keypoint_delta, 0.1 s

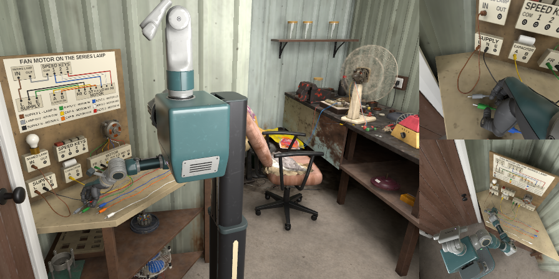R -513 701 1070, -28 90 -34, -77 0 64, 10, tips 18 29 107, 17 65 108, 7 44 74, -10 40 66, -21 39 60. Base. Camera 1520, 0 35 94, 100 0 0

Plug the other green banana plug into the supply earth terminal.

R497517495496500505503500500t500499500i500500500m500500500r500500499l500500500 B500500500
